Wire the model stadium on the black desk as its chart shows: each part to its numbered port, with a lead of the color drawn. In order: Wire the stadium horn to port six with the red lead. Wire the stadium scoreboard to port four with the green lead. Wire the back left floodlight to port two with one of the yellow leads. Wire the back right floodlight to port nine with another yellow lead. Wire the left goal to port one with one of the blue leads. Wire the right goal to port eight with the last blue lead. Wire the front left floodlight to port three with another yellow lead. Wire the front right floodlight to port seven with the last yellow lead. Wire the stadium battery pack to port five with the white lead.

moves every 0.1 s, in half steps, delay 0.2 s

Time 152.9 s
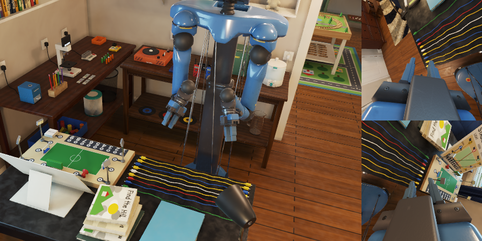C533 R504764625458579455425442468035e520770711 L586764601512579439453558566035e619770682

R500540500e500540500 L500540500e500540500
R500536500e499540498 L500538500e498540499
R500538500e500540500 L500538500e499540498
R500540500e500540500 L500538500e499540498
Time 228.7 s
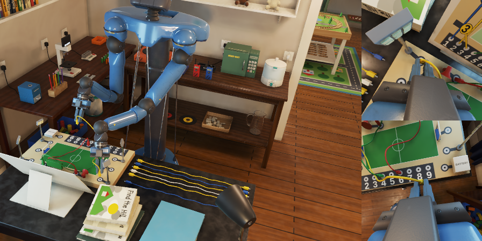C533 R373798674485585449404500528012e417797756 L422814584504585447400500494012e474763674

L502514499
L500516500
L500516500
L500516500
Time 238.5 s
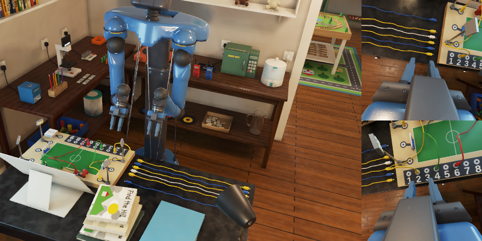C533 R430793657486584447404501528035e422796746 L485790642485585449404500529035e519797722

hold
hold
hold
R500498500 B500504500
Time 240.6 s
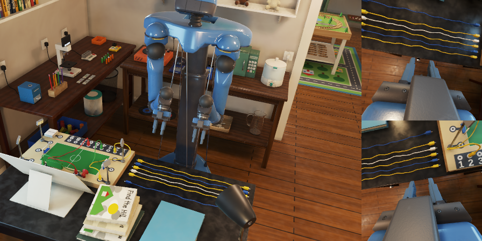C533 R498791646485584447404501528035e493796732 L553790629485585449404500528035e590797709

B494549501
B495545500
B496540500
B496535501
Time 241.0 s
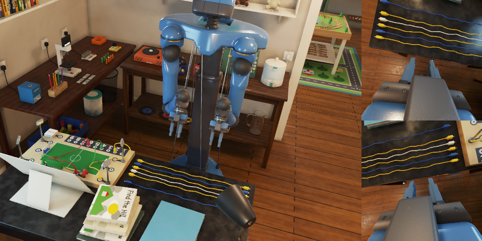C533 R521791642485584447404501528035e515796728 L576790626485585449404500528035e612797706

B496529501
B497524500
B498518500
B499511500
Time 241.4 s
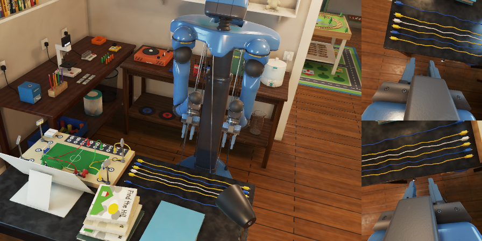C533 R536791639485584447404501528035e528796726 L591790623485585449404500528035e625797703

hold
hold
hold
hold
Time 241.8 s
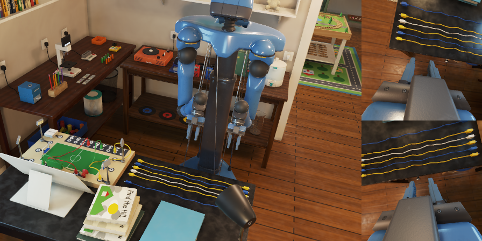C533 R540791638485584447404501528035e531796725 L595790622485585449404500528035e628797703

hold
hold
hold
hold
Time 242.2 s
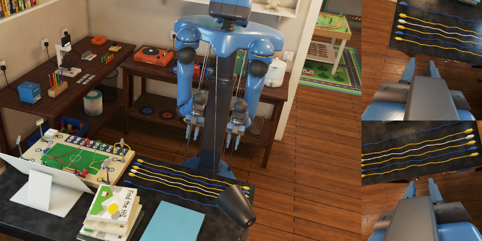C533 R539791638485584447404501528035e531796725 L594790622486585449404500528035e628797703

hold
R489502499503494503500 L503502495501504496500
R477506498507488508500 L509506489501510489500
R457510496513478517500 L515512479500520479500
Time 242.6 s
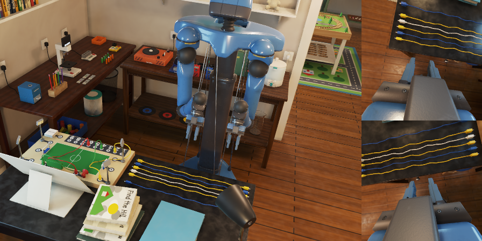C533 R539791638486584447404501527035e531796725 L594790622486585449404501528035e628797702

R440514494517470524500 L521516471500526471500
R432516495519468530500 L524516468500530465500
R428518496520466532500 L524516468501530462500
R430516495520468534500 L523516466503530460500
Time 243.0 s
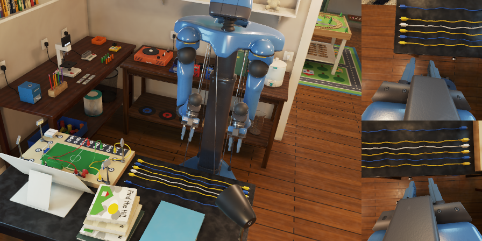C533 R528793637483587453402485508035e529796723 L598793617493587451411517543035e626796698

R434514496521470536500 L523516466504530457500
R438514495525472536500 L522516469506528457500
R440514494527472536500 L523516471509526458500
R440514494531474535500 L521514471511524457500
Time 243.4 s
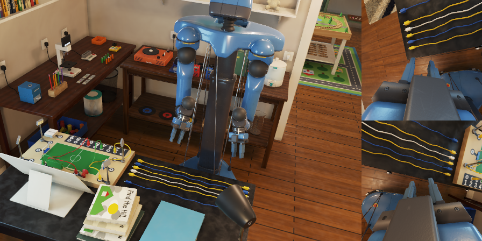C533 R513797636470588462410461481035e528795720 L603797610509588454433540563035e623796693

R441512496533474536500 L521514471512524457500
R441512496537476533500 L521514471515524458500
R441514496541478532500 L519516474517524460500
R440514494544478529500 L519514472521522458500
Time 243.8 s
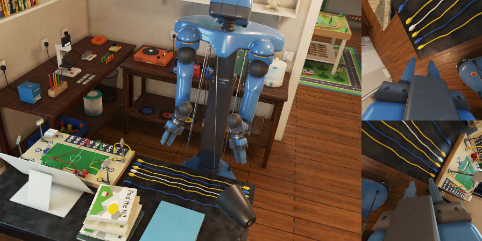C533 R500800635454585475429448452035e527794715 L608800603530586458462551577035e620794687

R440514494547480526500 L521514471523520458500
R441514496548482523500 L521514471526518459500
R441512496550484521500 L521514471528516461500
R440512494549486519500 L521514473530514460500
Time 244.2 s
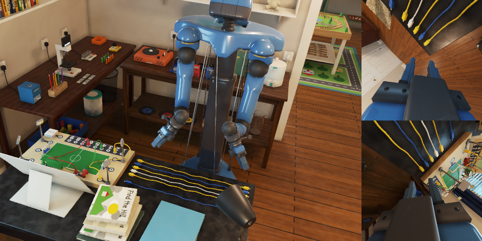C533 R486803634439579496449457426035e525792708 L613804597550580466491544589035e616791680

R442514494549486519500 L517514474531512462500
R449516496545482518500 L508516479529514463500
R457518496539480518500 L500520485527516463500
R484526494530480518500 L485526498522518467500
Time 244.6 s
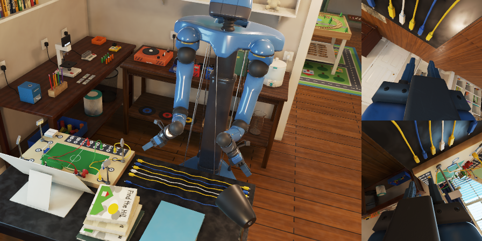C533 R473807633427567516463482409035e523789700 L617807591569569477511522597035e611788672

R510534493521480515500 L473532506517518472500
R521536494513486509500 L475534507510512483500
R521534494 L483530505504506493500
R513526496 L490522503
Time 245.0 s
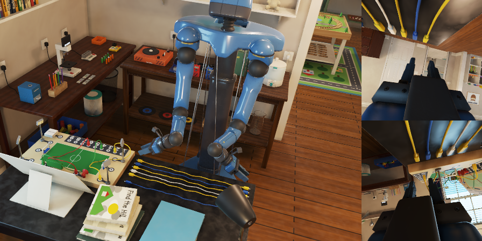C533 R471813632418554518478499402035e525789701 L613814590581554477526502596035e607786672

R504516499500500500500 L496514501
hold
hold
R501500502 L501500502
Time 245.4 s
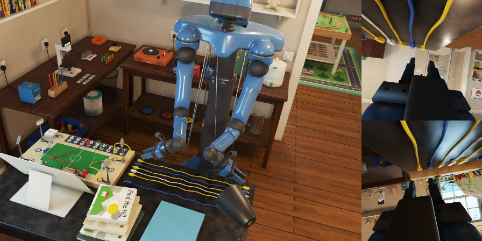C533 R473818631417553518479500402035e525789700 L611818591582553476528500596035e607786672

hold
R500500500
hold
hold
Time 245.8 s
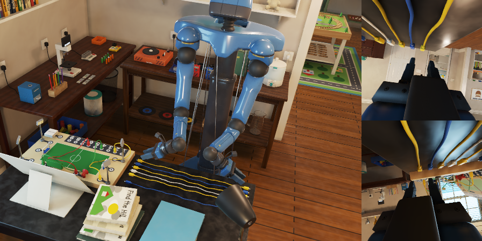C533 R473818631417553518479500402035e525789701 L611818591581553476528500596035e607786672

hold
R496504501500502500496 L506504498500502500496
R492510502500504500490 L509510495500502500490
R488516501500506500500 L513516494
R484520503500508500495 L517520493500500500487
R485522504500508500500 L517522493
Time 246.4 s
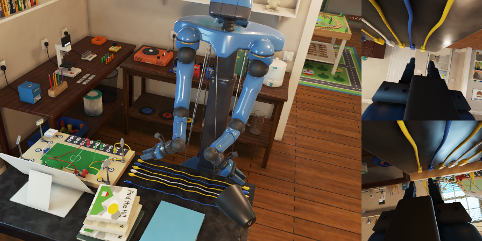C533 R472820631417553519477500403025e525788699 L612820590581553476528500596035e608787672

R488522503500506500500 L512522497
R494522502 L508524498
R496522501 L506524498
R496518501 L504518499
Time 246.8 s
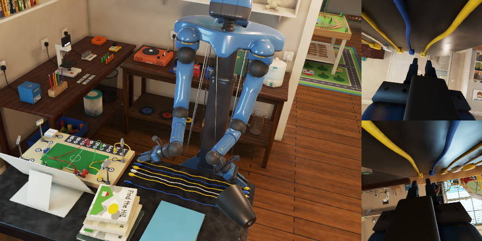C533 R469825632418553524472500404022e524787697 L615825589581553476528500596022e609787672

R498512501 L502512499
R500506500
R500502500
L500502500
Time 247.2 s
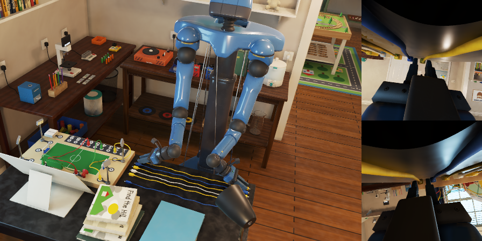C533 R469828632418553524472500404022e523787697 L616828589581553476528500596022e609786671

R500502500500500500478 L500502500500500500478
hold
hold
hold
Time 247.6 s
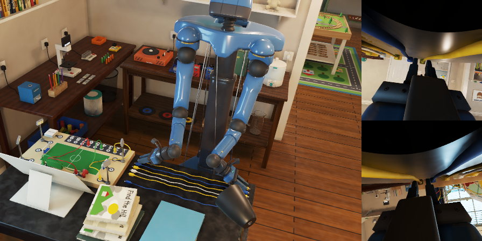C533 R469828632418553524472500404014e523787697 L616828589581553476528500596022e609786671

hold
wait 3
R500496500 L499496498
R500490500499500498500 L500488500
R503476503495502497500 L501474504497498505500
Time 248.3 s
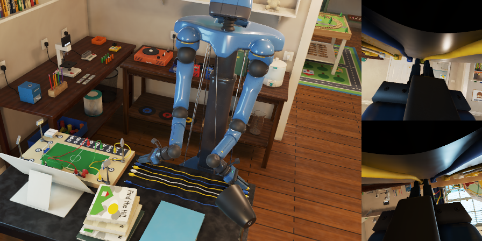C533 R469828632418553524472500404012e523787697 L616828589581553476528500596012e609787671

R507462508488504495500 L499462511493496510500
R515452514474508491500 L497454520485492521500
R523450521465514487500 L498450528477486529500
R528448523458516483500 L497448532473484537500
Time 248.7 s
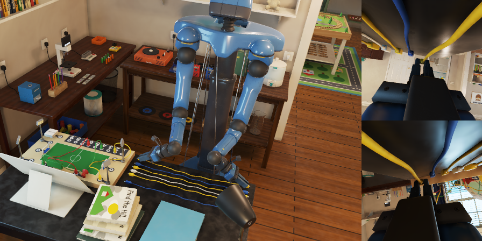C533 R470822633421557521470494405012e524789701 L616822590578557475526506596012e611789675

R529448523455516482500 L495448535472484539500
R529448523455518482500 L495448535470482540500
R529450523455518482500 L497450534470482540500
R529454527456516484500 L499452534471484537500
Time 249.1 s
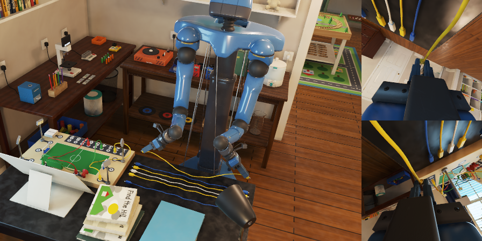C533 R476811638431572508457469415012e524793710 L615811597563572470510531594012e616792683

R529454529456516484500 L500454537471484537500
R530454531453516482500 L502456541470484540500
R530456533453516482500 L502456543470484540500
R528456533455516482500 L503456541472484539500
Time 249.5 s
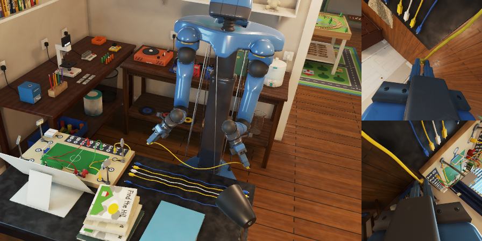C533 R483800643441580489442449436012e525795719 L615800605544580459486551585012e622795691

R526460532460516483500 L502458537475484536500
R519470524469512486500 L502470529483488528500
R512482513481508491500 L501482518489492518500
R506492505491504496500 L500492508494496508500
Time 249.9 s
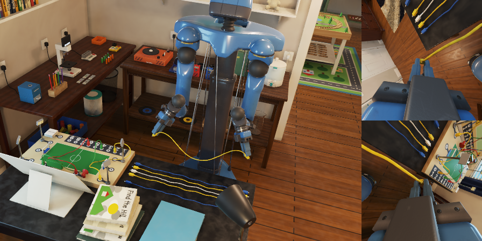C533 R489791651449581469429441462012e526797729 L615791614526580446460560570012e626797700

hold
hold
hold
hold
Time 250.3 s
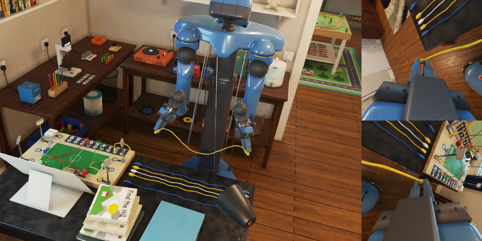C533 R490789652451580465427440468012e526797731 L615789616523580444455560567012e627797701

hold
hold
hold
hold
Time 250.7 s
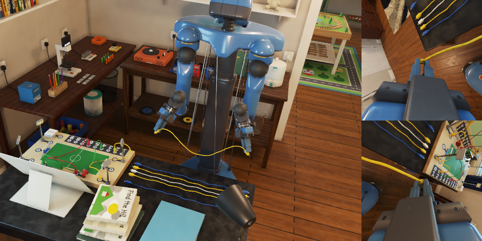C533 R490789652451580465427440467012e526797731 L615789616523580444455560567012e627797701

B500497500
B501492500
B501486500
R496500501 L496498501 B501480500
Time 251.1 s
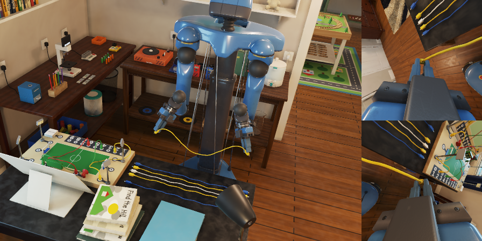C533 R489789652450580465427440467012e524797731 L615789616523580444455560567012e626797702

B502473500
B503468500
B503463499
B503459499
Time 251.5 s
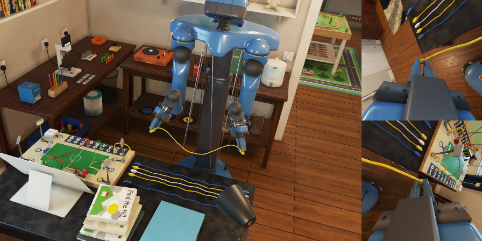C533 R480789654450580465427440467012e513797733 L605789618523580444455560567012e615797704

B503454500
B503450500
B504446499
B504443499
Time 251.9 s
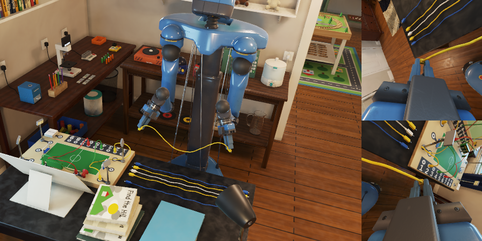C533 R461789658450580465427440467012e494797737 L586789622523580444455560567012e595797708

B504440500
B505437500
B505436499
B505434499
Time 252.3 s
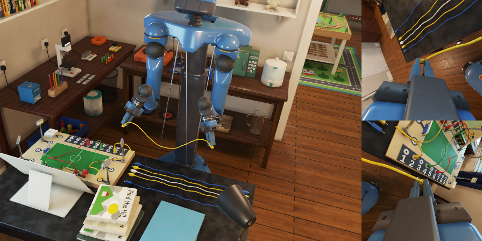C533 R436789664451580465427440468012e468797743 L561789627523580444456560567012e569797714

B505433499
B505433499
B504433499
B504434500
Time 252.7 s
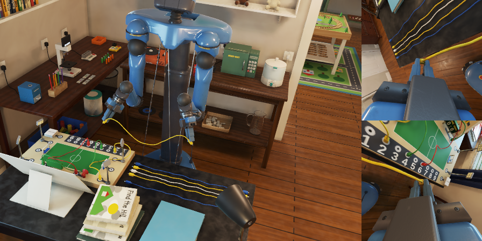C533 R407789670450580466426440468012e439797749 L532789633523580444456560567012e540797720

B505435500
B505437499
B505439499
B504443500
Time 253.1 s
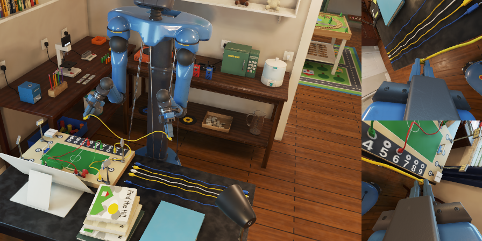C533 R378789677450580466426440468012e411797756 L503789640523580444456560567012e512797726

B504446500
B503449499
B503453499
B503458500
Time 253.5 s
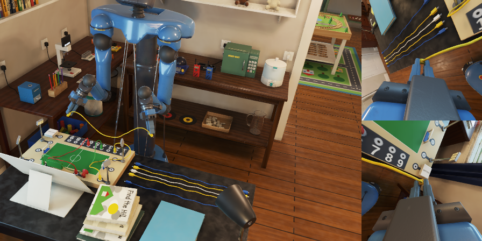C533 R353789682450580466426440468012e387797761 L478789645523580444456560567012e488797731

B503463500
B503468499
B502473499
B501479500
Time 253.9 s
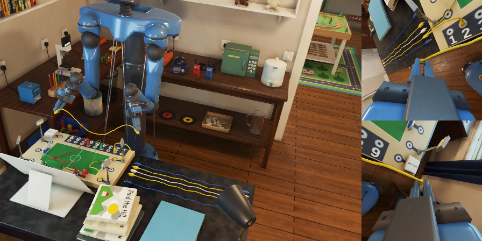C533 R335789686450580466426441468012e371797765 L460789649523580444456560567012e472797735

B501484500
B501490500
hold
hold
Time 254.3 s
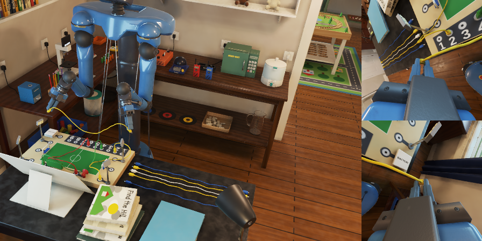C533 R327789688450580466426440468012e364797767 L452789651523580444456560567012e465797736

hold
hold
hold
L498498501
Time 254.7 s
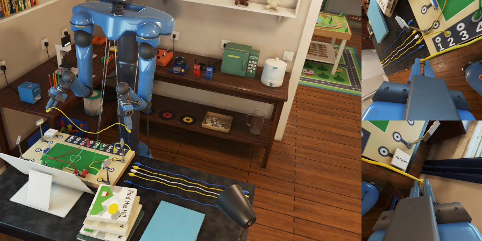C533 R327789688450580466426440468012e364797767 L452789651522580444456560567012e465797736

hold
hold
hold
R511500495497504497500 L494500502499498504500
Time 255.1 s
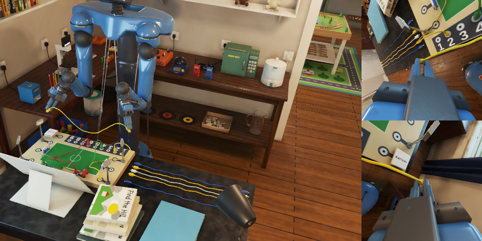C533 R327789688450580466426440468012e364797767 L452789651523580444456560567012e465797736

R523500485494508494500 L487502504500494508500
R538502474488514489500 L477506507500490515500
R552504465483520486500 L467508510499488519500
R561504461480522483500 L464508511499486523500
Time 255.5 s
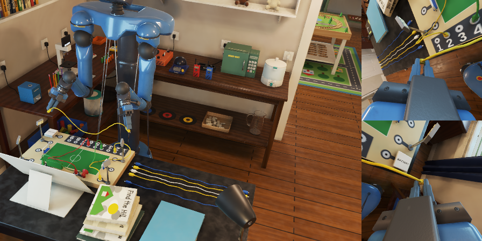C533 R330789686451580465423442474012e364797764 L450790651521581444451558566012e464797736

R561504459480522481500 L462508512499486525500
R549502454482522481500 L460508514499486525500
R536502447483524480500 L460508514501484525500
R519504438487526479500 L460508512501484525500
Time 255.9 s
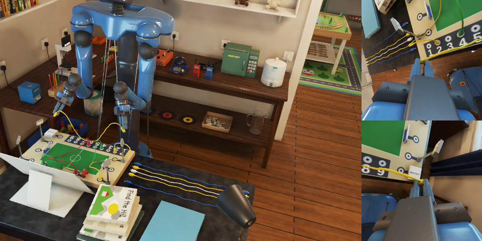C533 R343790677455581462414450496012e366796758 L442792654512583446435548559012e464797737

R504502430490526480500 L459508510503484524500
R498500425490526480500 L461508510503484524500
R496502424488526481500 L462508512503484522500
R496502426485526479500 L460508512504484522500
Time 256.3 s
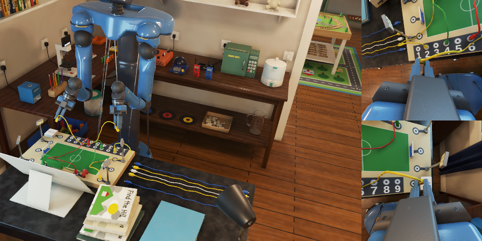C533 R346791663460584463408464518012e366792744 L433793657504585448421534550012e464797737

R496500426483526480500 L460508512503484524500
R493502427484526482500 L460508512503484524500
R491504428484524482500 L462508514503486522500
R482508432485524484500 L464508511501486523500
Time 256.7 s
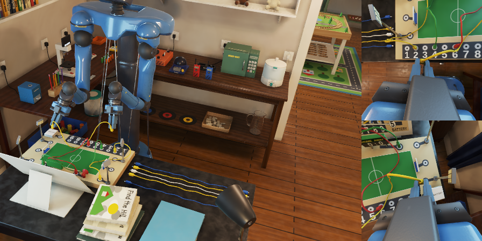C533 R345792646465585462410481540012e365787733 L424795659495586450410518540012e463797737

R471512438485522486500 L466508510501486523500
R462516438488516487500 L473504508501490516500
R454522437491510492500 L483502505501494510500
R451528433 L492502502
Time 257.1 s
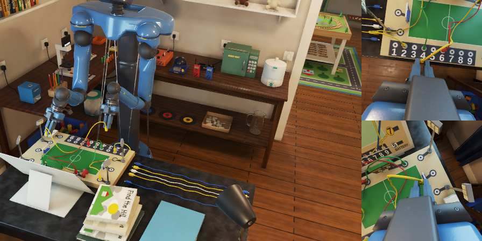C533 R342794633468585459417495555012e363783726 L417797661487585450405504531012e464797739

R451534435498500499500
R455544449
R464556463 L500498500
R474556477
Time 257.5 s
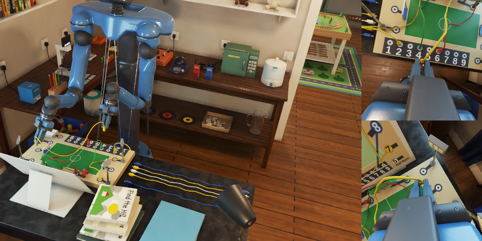C533 R332800619469585458419500559012e358777718 L415798662485585450404500528012e465797739

R484548488
R492532494
R498518499
hold
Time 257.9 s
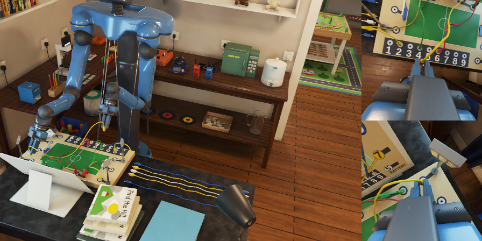C533 R325812612469585458419500559012e355775715 L414797662485585450404500529012e464797739

R501502502
hold
hold
R500500500
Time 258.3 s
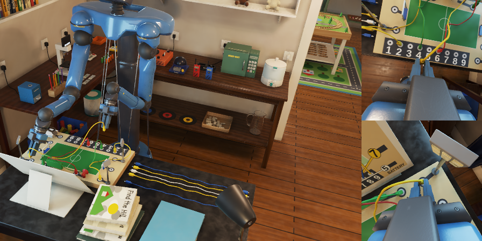C533 R325814612469585457419500559012e355775716 L415797662485585450404500529012e464797739

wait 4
L499500502498498501500
hold
L500500500500500500500
hold
hold
